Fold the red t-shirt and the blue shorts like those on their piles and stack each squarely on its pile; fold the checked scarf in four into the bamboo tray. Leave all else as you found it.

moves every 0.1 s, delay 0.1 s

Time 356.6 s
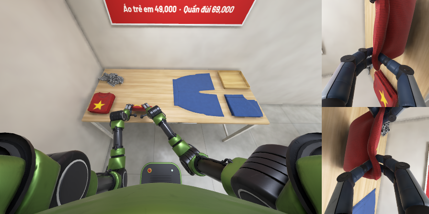C558 R465689367450542576476409535002t500488646i512507647m488507648e540653260 L436689366510542590496591458002t500512645i512492648m488492647e445657237 E500557

R500461519 L500461518497500501500
R501461518497500498500 L501461518497500501500
R501461518497500498500 L501461518497500500500
R501461517497500498500 L501461518496500500500
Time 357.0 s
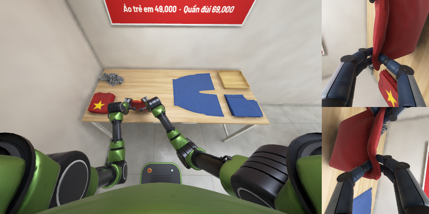C558 R465677373451545574475411538002t500488646i512507647m488507648e536651267 L435677372509545589495589455002t500512645i512492648m488492647e444656246 E500557

R501461517497500498500 L501461517
R501463515 L501463515497500501500
R501467514498500499500 L501467513497500501500
R501473510498500499500 L501473511
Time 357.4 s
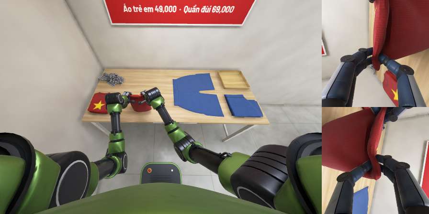C558 R465666378452548573473413540002t500488646i512507647m488507648e532647274 L435666377509548587495588452002t500512645i512492648m488492647e442655256 E500557

R501479507 L501479508498500500500
R501487504 L500487504
R501493501
hold
